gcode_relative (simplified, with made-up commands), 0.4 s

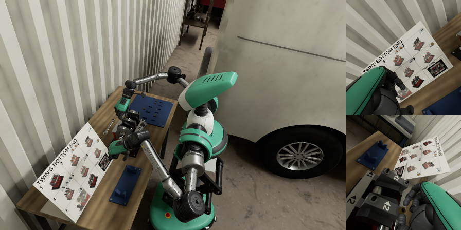R 517 -35 183, 1 -1 -100, 15 99 -1, 7, tips 17 31 106, 18 64 108, 7 43 74, -10 40 66, -21 40 59. L 380 339 282, 0 1 -100, -100 1 0, 22, tips 15 -21 124, 15 -73 125, 6 -43 74, -10 -40 66, -21 -39 60. Base. Camera 96 935 1112, 9 -77 -63, -96 -23 14

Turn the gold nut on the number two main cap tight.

T1 G91 G1 X-1.7 Y1.0 Z-3.5 A0.2 B0.1 C49.1 S7.9
